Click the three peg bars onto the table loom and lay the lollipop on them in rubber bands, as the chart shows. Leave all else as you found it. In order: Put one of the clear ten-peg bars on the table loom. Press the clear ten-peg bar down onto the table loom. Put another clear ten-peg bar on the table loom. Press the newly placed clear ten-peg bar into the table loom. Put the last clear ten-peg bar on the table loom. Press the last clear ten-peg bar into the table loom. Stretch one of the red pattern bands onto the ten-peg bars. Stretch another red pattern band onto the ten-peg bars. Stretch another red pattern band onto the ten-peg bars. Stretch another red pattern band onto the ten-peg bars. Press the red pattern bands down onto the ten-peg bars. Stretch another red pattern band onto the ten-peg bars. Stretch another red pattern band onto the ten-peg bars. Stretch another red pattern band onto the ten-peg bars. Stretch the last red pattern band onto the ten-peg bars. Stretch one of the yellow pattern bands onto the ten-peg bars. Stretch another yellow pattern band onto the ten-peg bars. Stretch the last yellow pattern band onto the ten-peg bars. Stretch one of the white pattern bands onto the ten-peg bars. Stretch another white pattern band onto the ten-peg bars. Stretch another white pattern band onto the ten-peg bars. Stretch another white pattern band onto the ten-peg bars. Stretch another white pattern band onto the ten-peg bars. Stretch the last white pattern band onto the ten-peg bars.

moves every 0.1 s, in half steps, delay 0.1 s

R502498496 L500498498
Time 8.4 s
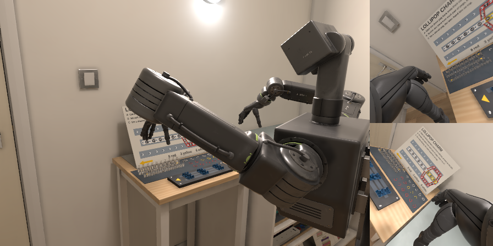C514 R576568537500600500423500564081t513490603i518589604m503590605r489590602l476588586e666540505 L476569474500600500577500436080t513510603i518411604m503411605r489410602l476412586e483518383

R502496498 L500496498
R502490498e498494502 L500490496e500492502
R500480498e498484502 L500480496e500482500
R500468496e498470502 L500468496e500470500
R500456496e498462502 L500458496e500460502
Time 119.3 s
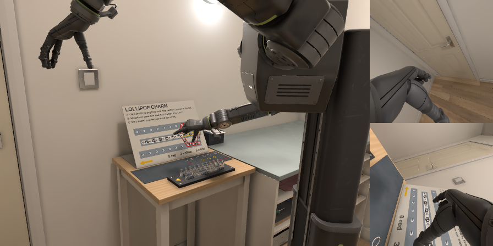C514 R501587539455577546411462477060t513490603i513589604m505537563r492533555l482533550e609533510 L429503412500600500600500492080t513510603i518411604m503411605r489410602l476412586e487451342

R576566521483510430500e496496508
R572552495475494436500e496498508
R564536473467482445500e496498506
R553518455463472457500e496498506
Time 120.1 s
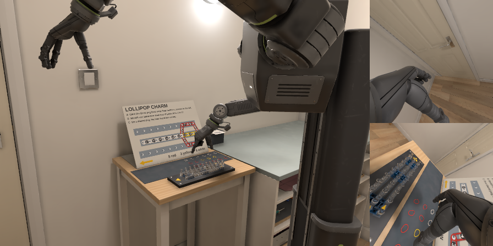C514 R522599534502598519407509464060t513490603i513589604m505537563r492533555l482533550e608531512 L429503412500600500600500492080t513510603i518411604m503411605r489410602l476412586e487451342

R515474454470466498500e496498506
R509474462476472502500e496500504
R508480472482480502500
R504486482488488502500
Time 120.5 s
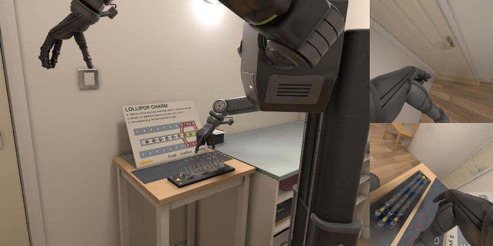C514 R524595526501600504416503446060t513490603i513589604m505537563r492533555l482533550e608531513 L429503412500600500600500492080t513510603i518411604m503411605r489410602l476412586e487451342

hold
hold
hold
hold
hold
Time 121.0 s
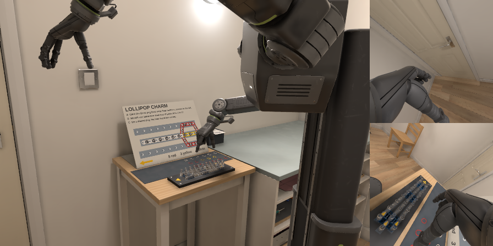C514 R524594524500600500418500443060t513490603i513589604m505537563r492533555l482533550e607531513 L429503412500600500600500492080t513510603i518411604m503411605r489410602l476412586e487451342

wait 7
R502504500500496500500t500505501i500490499
R500510504500490500500t500509500i500483491
R500522512498482498500t500511495i500483487
R498534520498474498500t500513489i500489489
R496544526496466496500t500512487i501490495
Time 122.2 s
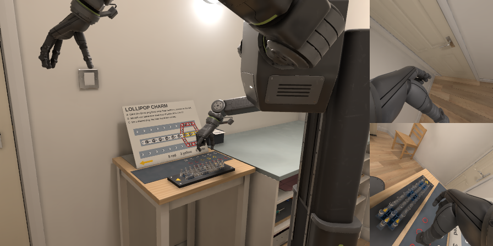C514 R524597525501600499422500438041t513500602i513570594m505537563r492533555l482533550e606531515 L429503412500600500600500492080t513510603i518411604m503411605r489410602l476412586e487451342

R496550530496460496500t500511490i501489499
R496550530496458496500t500511495i501488500
R496546528498462496500t501510498i501489500e435504543
R498538522498468496500t502511500i501495500e443496541
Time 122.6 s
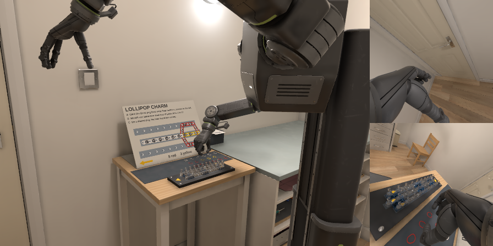C514 R523605530503600497437500422020t513514591i514558592m505537563r492533555l482533550e597533521 L429503412500600500600500492080t513510603i518411604m503411605r489410602l476412586e487451342

R498528518498474496500t501508500i500496500e453492535
R500520512500480498500t501506500i500498500e464490529
R500512508t500502500e474490522
R502506504500494500500t500498499i501496498m500500498r500501499l500500499
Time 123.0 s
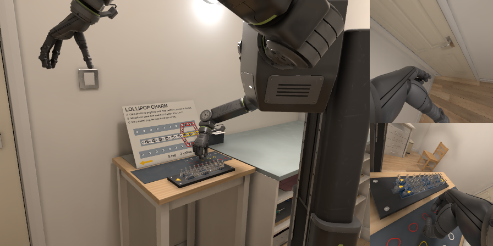C514 R522611533506600496450500414008t515524591i515553592m505537563r492533555l482533550e588533527 L429503412500600500600500492080t513510603i518411604m503411605r489410602l476412586e487451342

Rt500498500i500500499m500500499r500501500l500499500
Rt500501500i500500499m499500500
Rt500503500i500499500m499500500l501500500
Rt500502500i500501501m500500501r500500501l500500501
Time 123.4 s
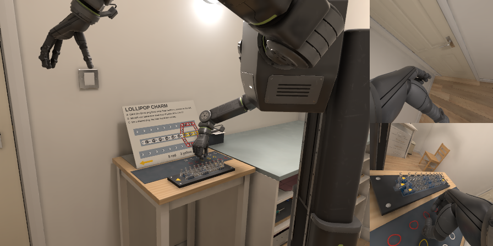C514 R523611534506600496451499413008t514523591i515552591m505536562r492534555l482532550e586532529 L429503412500600500600500492080t513510603i518411604m503411605r489410602l476412586e487451342

Ri500499500
Rt500504499i500497499m501500499r500500499l500500499
Rt500502500i500501500m500500501r500499500l500501500
Rt500501500
Rm500500501r500500501l500500501
